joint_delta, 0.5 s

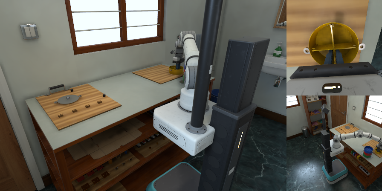R joints 41 65 46 0 68 135, 620 -480 41, 0 0 -100, 7 -100 0, 11. Torso joints 484. Base. Camera -453 713 541, 72 -54 -43, -60 -80 -1

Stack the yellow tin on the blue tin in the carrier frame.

R500490497500512500502 B500500500
